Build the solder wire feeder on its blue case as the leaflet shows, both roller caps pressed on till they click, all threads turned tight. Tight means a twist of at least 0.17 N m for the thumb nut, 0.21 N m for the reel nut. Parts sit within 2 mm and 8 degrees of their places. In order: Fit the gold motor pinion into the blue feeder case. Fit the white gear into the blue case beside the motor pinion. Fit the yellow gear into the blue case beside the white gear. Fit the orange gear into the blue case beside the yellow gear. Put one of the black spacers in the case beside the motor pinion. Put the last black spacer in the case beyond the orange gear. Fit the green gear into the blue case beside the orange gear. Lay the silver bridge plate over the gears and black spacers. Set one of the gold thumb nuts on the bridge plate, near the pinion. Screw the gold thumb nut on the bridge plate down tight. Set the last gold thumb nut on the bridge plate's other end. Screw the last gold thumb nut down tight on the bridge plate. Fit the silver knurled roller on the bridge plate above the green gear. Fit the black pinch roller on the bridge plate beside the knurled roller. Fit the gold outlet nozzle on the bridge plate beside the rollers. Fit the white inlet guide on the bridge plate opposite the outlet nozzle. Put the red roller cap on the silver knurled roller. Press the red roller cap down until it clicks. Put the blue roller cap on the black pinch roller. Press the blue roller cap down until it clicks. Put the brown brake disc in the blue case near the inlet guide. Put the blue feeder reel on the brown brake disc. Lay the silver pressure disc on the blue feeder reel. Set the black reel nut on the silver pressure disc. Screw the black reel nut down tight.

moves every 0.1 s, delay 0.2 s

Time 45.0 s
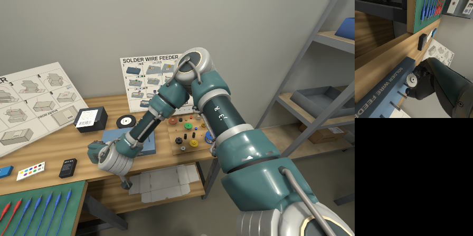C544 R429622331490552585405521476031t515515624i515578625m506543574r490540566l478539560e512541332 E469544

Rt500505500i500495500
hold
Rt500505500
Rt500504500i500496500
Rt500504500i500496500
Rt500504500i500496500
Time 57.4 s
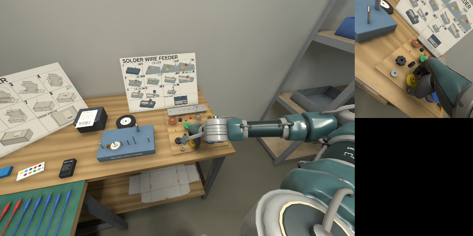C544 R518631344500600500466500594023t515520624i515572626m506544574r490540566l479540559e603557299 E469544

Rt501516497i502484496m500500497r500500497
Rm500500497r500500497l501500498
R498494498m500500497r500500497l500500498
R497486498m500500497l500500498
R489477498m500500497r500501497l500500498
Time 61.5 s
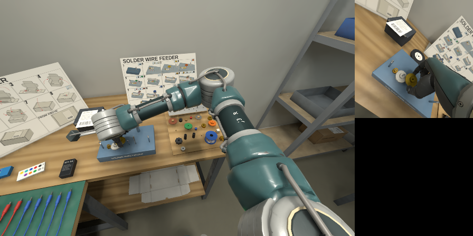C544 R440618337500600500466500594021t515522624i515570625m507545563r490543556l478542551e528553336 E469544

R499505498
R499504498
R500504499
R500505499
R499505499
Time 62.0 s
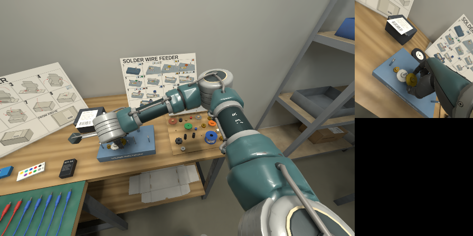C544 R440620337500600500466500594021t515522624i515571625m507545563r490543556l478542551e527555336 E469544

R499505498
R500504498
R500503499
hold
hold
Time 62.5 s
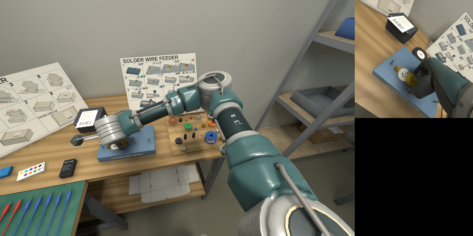C544 R440623337500600500466500594021t515522624i515571625m507545563r490543556l478542551e527557336 E469544

hold
Rt501508499i501492499
Rt499500500i500499500
Rt500499500i500501500
Rt500499500i500501500
Rt500498500i500502500
Rt500498500i500502500
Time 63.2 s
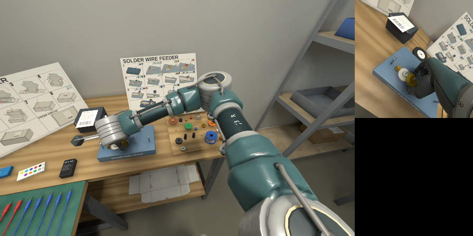C544 R440623337500600500466500594023t515520624i515572625m507545563r490543556l478542551e527557336 E469544

Rt500494500i500506500m500499504r500498503l501498502
Rt500495500m500499506r500497504l501498503
Rm500500506r500498507l500498505
Rm500500506l500499504
Rm500500505r500499503
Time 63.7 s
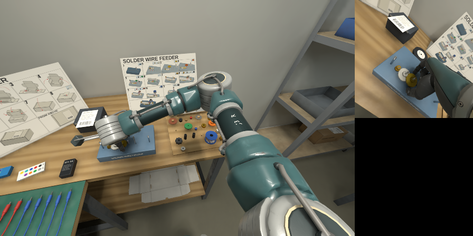C544 R440623337500600500466500594031t515515624i515578625m507544566r490541558l479540553e527557336 E469544

Rm500499504r500500502l501500502
R500494498r500500502
R500486498r500500502l501500502
R506476501500501500500
R517470505500504500500r500500501l500500501e517481500
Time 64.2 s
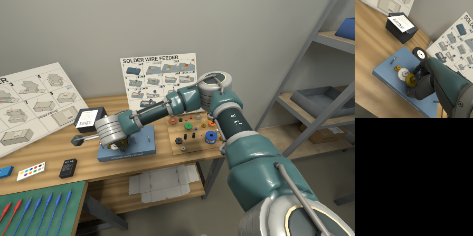C544 R440622337500600500466500594032t515514624i515579625m507543574r490540564l479539558e527556336 E469544

R529470509500507500500
R539476512500508499500
R545486515500509499500
R547496516500510500500
R547502517500511500500e542500492
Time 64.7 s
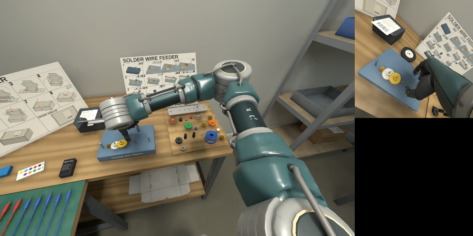C544 R452608341500600500475500597032t515514624i515579625m507543574r490540566l479539559e539548336 E469544

R548506517500511499500
R548507516500510499500
R548508516500510500500
R548509516500511500500e539505484
R548509516500510499500
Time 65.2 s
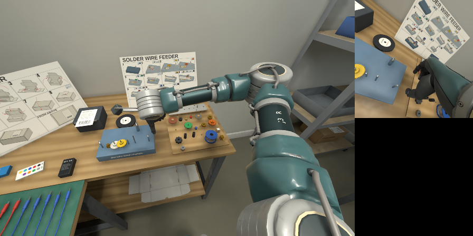C544 R477609350500600500493500600032t515514624i515579625m507543574r490540566l479539559e562549331 E469544

R547509516500510499500
R548510516500511500500
R548508516501511500500
R548508516501510500500
R548508516500510500500
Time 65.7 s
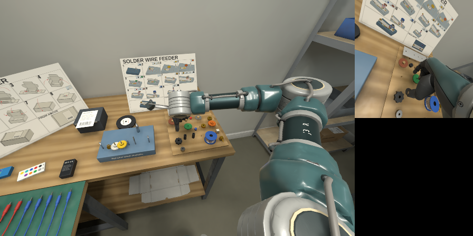C544 R503615360500600500513500599032t515514624i515579625m507543574r490540566l479539559e581554321 E469544

R548508517500510499500
R547508516500510499500
R544507515500510500500
R539506513501509500500
R532506510501507500500
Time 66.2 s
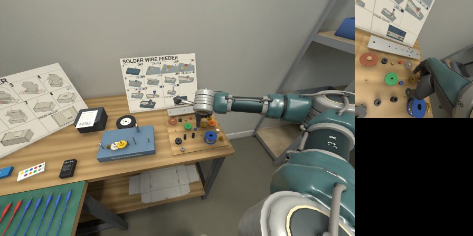C544 R529620369500600500531500595032t515514624i515579625m507543574r490540566l479539559e595556309 E469544

R524505507500505500500
R514505504500503500500
R506504501
R502502500501501499500
hold
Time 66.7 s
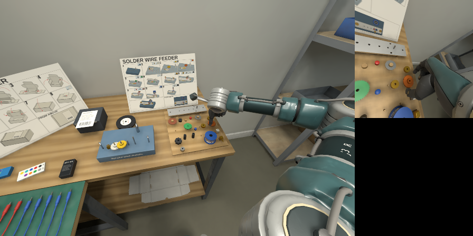C544 R544624374500600500542500591032t515514624i515579625m507543574r490540566l479539559e599557303 E469544

R499499499500500500500
hold
hold
R500507499
R500514499
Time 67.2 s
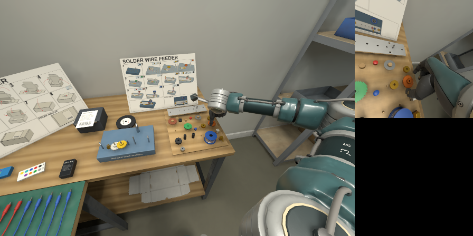C544 R545624375500600500543500590032t515514624i515579625m507543574r490540566l479539559e600557303 E469544

R500514499
R499510499
hold
R500501498
hold
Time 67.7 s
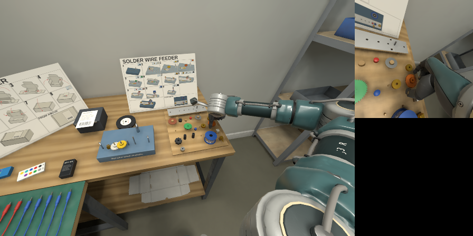C544 R545630375500600500543500590032t515514624i515579625m507543574r490540566l479539559e599557304 E469544

hold
Rt500503500i500497500
Rt500505500i500495500
Rt500505500i500495500
Rt500504500i500494500
Rt500504500i500494500
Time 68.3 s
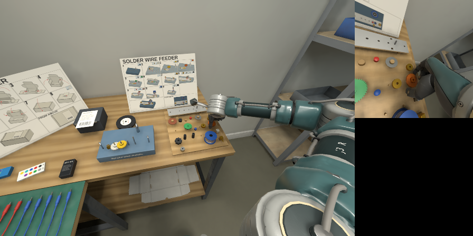C544 R545630375500600500543500590028t515516624i515576626m507543574r490540566l479539559e599557304 E469544

Rt500504500i500494500
Rt500501500i500498500
Rt500506499i501492498m500500499r500500499l500500499
Rt501512497i502487496m500500497r500500497l501500497
Rt501516497i502484496
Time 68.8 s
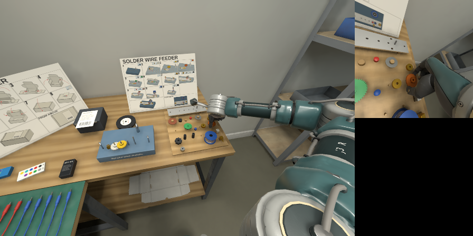C544 R545630375500600500543500590022t515520625i515571626m507543574r490540566l479539559e599557304 E469544

Rm500500497r500500497l501501497
Rt501516497m500500497r500500497l501501497
R499497499i503484496m500500497
R498490498m500500497r500500497l500500498
R494481497500499500500
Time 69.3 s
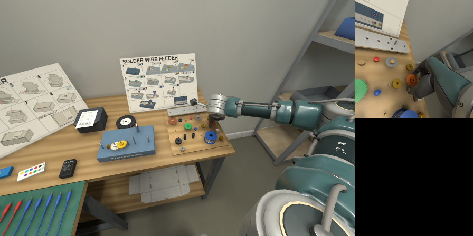C544 R545630375500600500543500590020t515521624i515570625m507543569r490540561l479540555e599557304 E469544

R480479491500494500500m500500497r500501497l500500498
R465481486500489500500
R455485483500486500500
R451488481500485500500i501484496m500501498r500501499l500501499
R450489480500485500500
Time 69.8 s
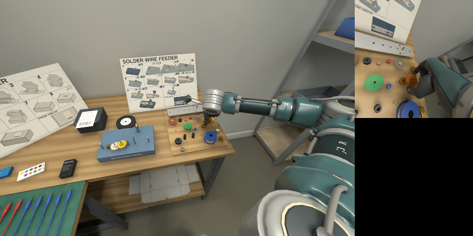C544 R534622371500600500533500595020t515522624i516570625m507543565r490541558l479540552e598557305 E469544

R450489480500485500500
R450488481500485500500m500501499r499501499l500501499
R450488481500485500500
R450489480500485500500
R450489480500485500500
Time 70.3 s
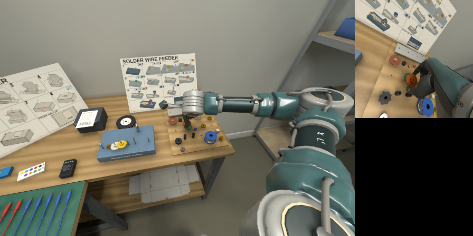C544 R508616361500600500505500600021t515521624i514570625m507545563r490542556l478541551e588557315 E469544

R451488480500485500500
R450488480500485500500
R450488480500485501500
R450488481500485501500
R451490481500485500500
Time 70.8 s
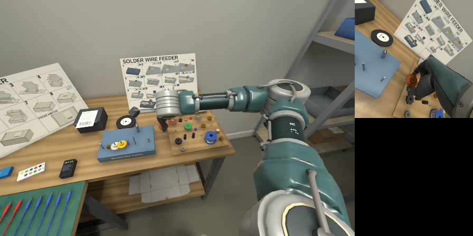C544 R481610351501600500477500597021t515521624i514570625m507545563r490542556l478542551e572558326 E469544

R451492480500485500500
R451494481500485500500
R454497482500486500500
R465505485500489501500
R476511489500492501500
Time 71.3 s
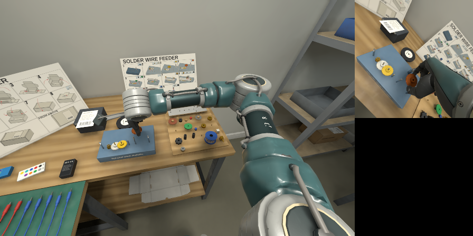C544 R455606342501600500451500587021t515521624i514570625m507545563r490542556l478542551e551558334 E469544

R488513494
R495512497
R499507499
hold
hold
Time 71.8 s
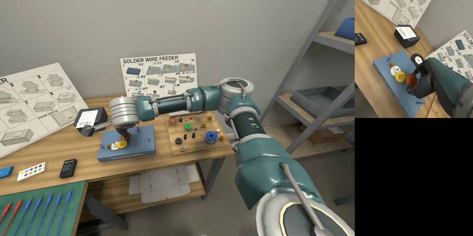C544 R446611338500600500443500582021t515521624i514570625m507545563r490542556l478542551e542561335 E469544

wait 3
R499502499
R499504499
R500505499
R500504499
R500503498
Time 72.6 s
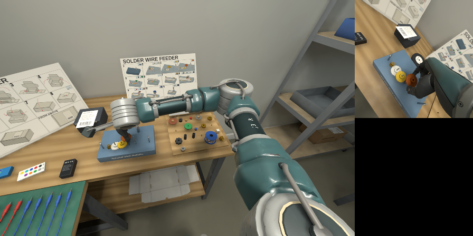C544 R446613338500600500443500582021t515521624i514570625m507545563r490542556l478542551e542562335 E469544

R499502498
R499502499
R500503499
R500503499
R500504499
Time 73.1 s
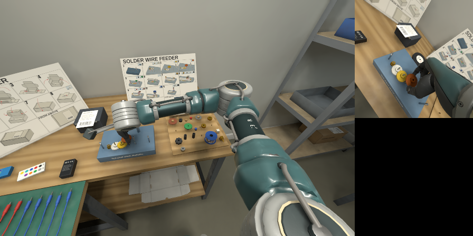C544 R446614338500600500443500582021t515521624i514570625m507545563r490542556l478542551e542563335 E469544

R500505499
R500505498
R500505499
R499505499
R499504499
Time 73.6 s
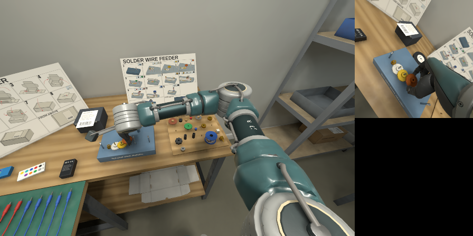C544 R446617338500600500443500582021t515521624i514570625m507545563r490542556l478542551e542564335 E469544

R500504498
R500505499
R500505499
R500505499
R499505498
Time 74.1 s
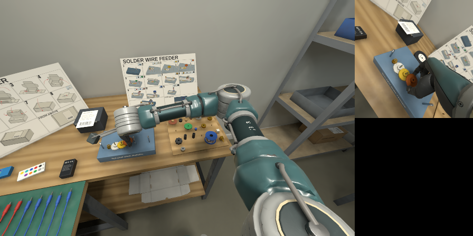C544 R446620338500600500443500582021t515521624i514570625m507545563r490542556l478542551e542566335 E469544

R499504498
R500502499
hold
hold
hold
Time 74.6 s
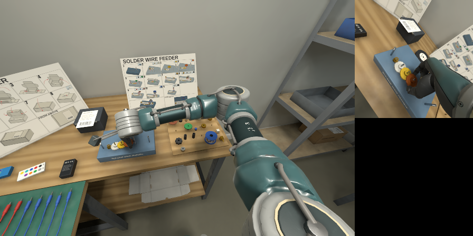C544 R446622338500600500443500582021t515521624i514570625m507545563r490542556l478542551e542567335 E469544

hold
Rt500516496r500501499
R500501499
hold
hold
Rt500512498i502488498
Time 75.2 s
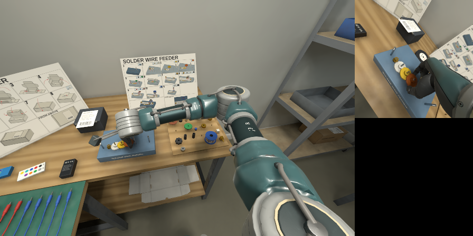C544 R446622338500600500443500582021t515522624i514570625m507545563r490543556l478542551e542567335 E469544

R500500499t500504499i501496499
Rt500499500i500501500
Rt500499500
Rt500498500i500502500
Rt500498500i500502500
Rt500495500i500506500m500499502r500499501l500499501
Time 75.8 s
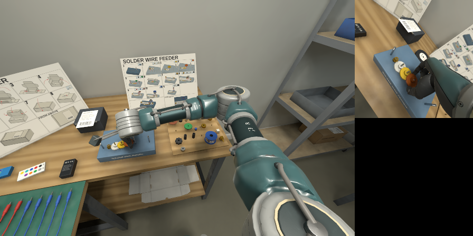C544 R446622338500600500443500582024t515520624i515572625m507545563r490543556l478542550e542567335 E469544

Rt500496500m500499506r500499502l501497503
Rt500498500r500500505l500499504
Rm500500506r500499504l501499503
R500498498m499500506r500498506l501500505
R500490498r500499505
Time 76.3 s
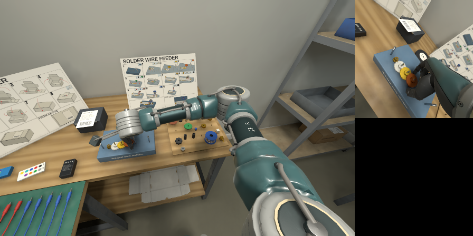C544 R446622338500600500443500582030t515515624i514578625m507544568r490542558l478539553e542567335 E469544

R501480499m500500503r500499504l500500503
R508471501500502500500r500500502l500500502e508482501
R517468503500505500500
R530477506500511500500
R541492508500516500500
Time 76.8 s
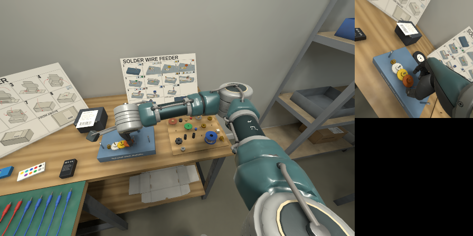C544 R448615339500600500444500583030t515515624i515578625m506544574r490540565l479539559e544563335 E469544

R547501510500517499500
R548505510500517499500
R547510510500518500500e536500488
R547513510500518500500
R548515510500517499500
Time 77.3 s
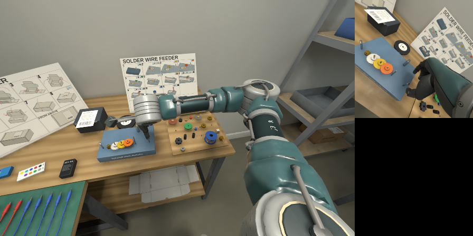C544 R469610344500600500468500595031t515515624i515578625m506544574r490540566l479539559e560561331 E469544

R548516510500517499500
R546515510500517499500
R542514509500515500500
R535512507500513500500
R529509505500511499500
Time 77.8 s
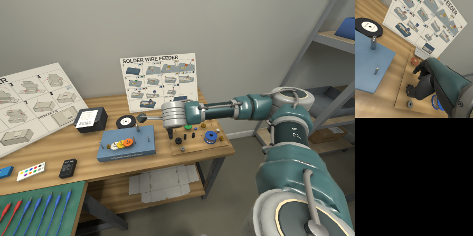C544 R494618349500600500500500600031t515515624i515578625m506544574r490540566l479539559e578562323 E469544

R520506504501507499500
R512504502501504500500
R505501500500502500500
hold
hold
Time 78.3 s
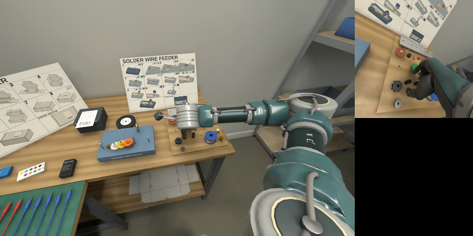C544 R508623353500600500517500599031t515515624i515578625m506544574r490540566l479539559e586562317 E469544

hold
R500500499
hold
R500502499t500505500i500495500
R500507499
R500510499t500505500i500495500e500499500
R500511499t500504500i500496500
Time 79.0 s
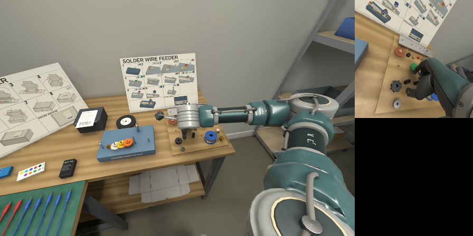C544 R509623353500600500518500598029t515516624i515577625m506544574r490540566l479539559e586562317 E469544

R499510499t501500500i500498500
R500509499t501509498i502490498m500500499r500500499l500500499
R500505499t500501500i500499500m499500500r500500501l500500501
Rt500505499i501495499r501500500l501500500
Rt499498501i499504501m500500501r500500501l500500501
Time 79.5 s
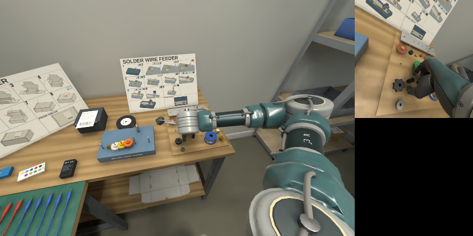C544 R509629353500600500518500598019t516523624i515569625m507544574r490540566l479539559e585564317 E469544

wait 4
R499499499
hold
hold
hold
Rt500505500i500495500
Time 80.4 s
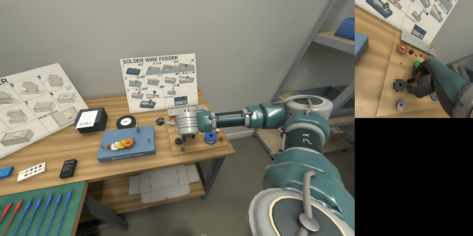C544 R509630353500600500518500598018t515524624i515570626m506544574r490540566l478539560e585564317 E469544

hold
Rt500505500i500494500
Rt500504500i500494500
Rt500504500i500494500
Rt500504500i501494500
Rt500504500i501494500
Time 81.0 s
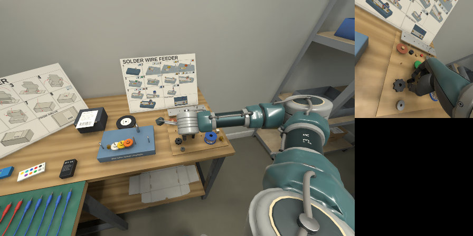C544 R509630353500600500518500598008t515530624i515563626m506544574r490540566l478539560e585564317 E469544

Rt500504500i501494500
Rt500502499i500497499
Rt501508497i501491496m500500498r500500498l501500498
Rt501514495i502486494m500500497r500500497
Rt502516495i503485494m500500497r500500497l501500497
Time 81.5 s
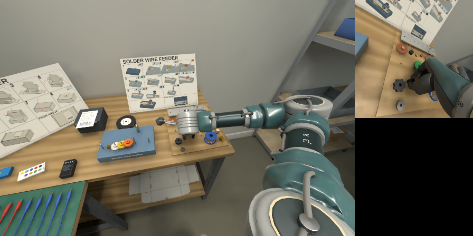C544 R509630353500600500518500598003t515533624i516557626m506544574r490540566l478539560e585564317 E469544

Rm500500497r500500497
Rm500500497r500500497l501500497
R499494498m500500497r500500497
R499485498m500500497r500500497l500500498
R490478497m500500497r500501497l500500498
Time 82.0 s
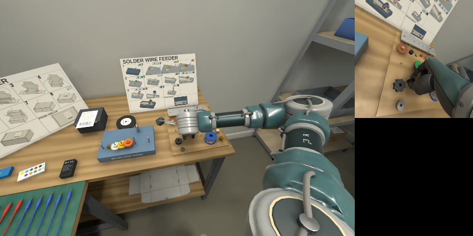C544 R509630353500600500518500598001t515534624i517557625m506544569r490540561l479539556e585564317 E469544

R476475494
R463475491m500500497r500501498l500501498
R456476489e460499524
R453478488e455497524
R453479488m500501498r500501499l500501499e453494522
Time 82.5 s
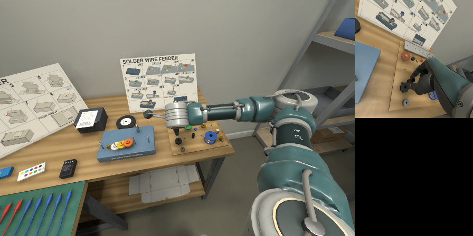C544 R497618350500600500518500598001t515534624i517557625m506544565r490541558l479540552e578563322 E469544

R453480488
R452480488
R451483488t503515495r499501499l500501499e448484512
R450489488
R449493488
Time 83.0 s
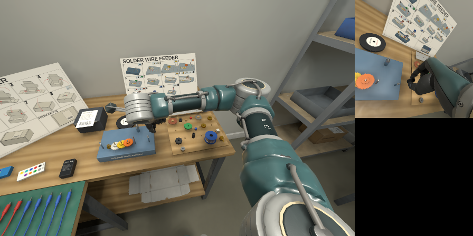C544 R472607345500600500518500598002t515534624i517557625m506545563r490542557l478541551e552560334 E469544

R449496487
R450498487
R450501487
R450503488
R452503489
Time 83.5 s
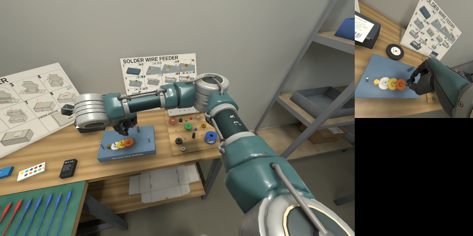C544 R445605339500600500518500598002t516534624i517557625m506545563r490543556l478542551e524558336 E469544

R458502490501500501500
R466502491
R475503493
R484503495
R491503497
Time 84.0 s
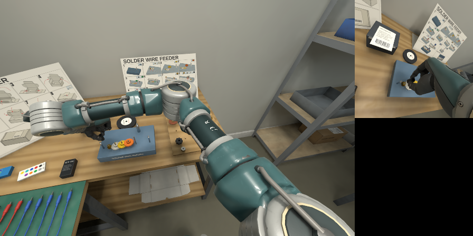C544 R423607335500600500518500598002t516534624i517557625m506545563r490543556l478542551e501559330 E469544

hold
hold
hold
hold
hold
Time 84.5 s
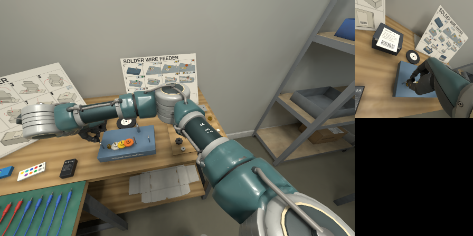C544 R420608334500600500518500598002t516534624i517557625m506545563r490543556l478542551e497560328 E469544

R500500498
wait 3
R500501499
R501503500e502497501
R501504501e502496501
R501504500e499495500
R500504499e500497500
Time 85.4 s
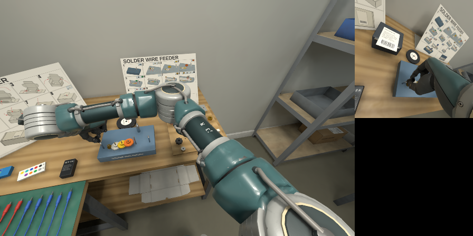C544 R420609334500600500518500598002t516534624i517557625m506545563r490543556l478542551e497560328 E469544

R499503499e500497500
R499502499e498501499
R500502498e498503499
R500503498e500501500
R500505499
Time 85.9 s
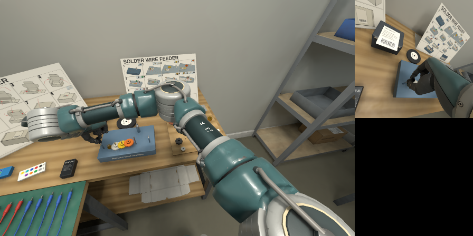C544 R420611334500600500518500598002t516534624i517557625m506545563r490543556l478542551e497559328 E469544

R500505499t503515495i501486495r500501500
R500505499
R500505499
R500505499
R500505499
